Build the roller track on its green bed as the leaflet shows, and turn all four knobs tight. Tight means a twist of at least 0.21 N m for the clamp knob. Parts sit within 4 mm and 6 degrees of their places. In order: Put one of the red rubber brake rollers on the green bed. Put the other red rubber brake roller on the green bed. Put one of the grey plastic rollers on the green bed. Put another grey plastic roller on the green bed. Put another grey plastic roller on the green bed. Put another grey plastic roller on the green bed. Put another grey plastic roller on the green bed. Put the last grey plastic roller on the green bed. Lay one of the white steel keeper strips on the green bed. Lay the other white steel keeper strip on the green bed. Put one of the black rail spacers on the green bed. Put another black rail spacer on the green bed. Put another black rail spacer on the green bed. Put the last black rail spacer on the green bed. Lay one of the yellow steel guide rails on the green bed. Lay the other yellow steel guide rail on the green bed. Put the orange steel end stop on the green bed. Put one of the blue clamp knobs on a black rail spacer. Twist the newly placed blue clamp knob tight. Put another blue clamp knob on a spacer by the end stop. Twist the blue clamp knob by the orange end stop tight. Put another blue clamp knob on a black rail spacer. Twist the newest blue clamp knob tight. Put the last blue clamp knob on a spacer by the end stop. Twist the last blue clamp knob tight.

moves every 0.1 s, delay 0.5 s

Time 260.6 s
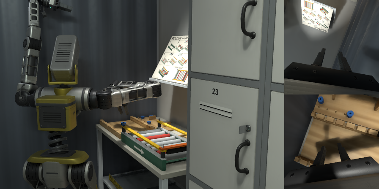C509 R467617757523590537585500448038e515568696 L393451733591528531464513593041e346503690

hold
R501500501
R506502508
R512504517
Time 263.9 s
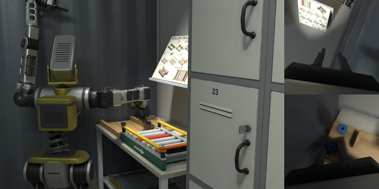C509 R500635807522590538587500450038e501577715 L391451733590528533462513592041e345503689

hold
hold
R500498499
R502491497500501500500
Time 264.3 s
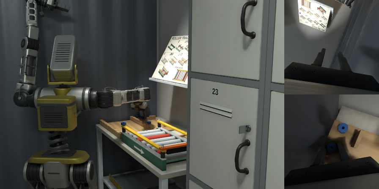C509 R500636807522590538587500451034e501578715 L391451733590528533462513592041e345503689

R504483493501503499500
R510479480502507499500
R516478466503511499500
R521481456503515500500
R522486452502517500500
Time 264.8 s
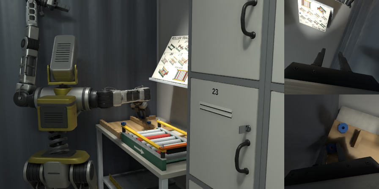C509 R500636806522590538587500450029e501577715 L391451733590528533462513592041e345503689

R523491450501518500500e522494462
R523494449501518500500
R523496448501518501500
R523496448501519501500
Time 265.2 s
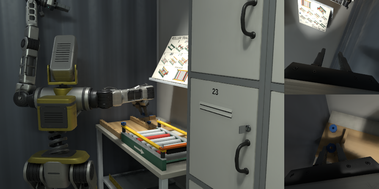C509 R504628798527588538581501442029e508574707 L391451733590528533462513592041e345503689

R522497448500519501500
R522497447500519501500
R522497447501519501500
R522498447501518501500
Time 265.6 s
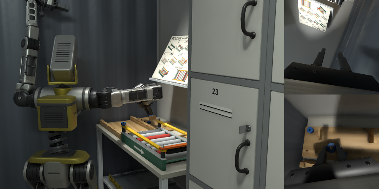C509 R515623773537587532561503421029e520572686 L391451733590528533462513592041e345503689

R521498447500518501500
R520497447500519502500
R519496447500519502500e495507458
R519496447500519501500e493509459 Le500500500
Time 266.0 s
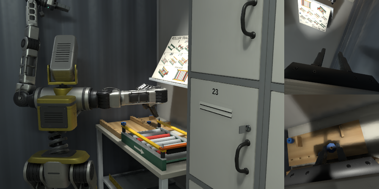C509 R523621753543587523540505408029e523574672 L391451733590528533462513592041e345503689

R518496447500518501500e490509459
R518495446500518501500e488508460
R517493446501519501500 Le500500500
R515493447500519502500e484498463
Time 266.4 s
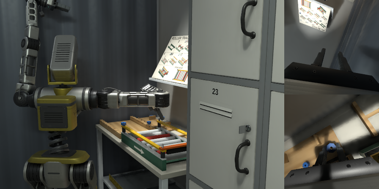C509 R533620727546588511509507401029e523576648 L391451733590528533462513592041e345503689

R514492447500518502500e482486464
R514490446500518501500e478478464
R513489447500518501500e476475467
R512488447500518501500e477482471
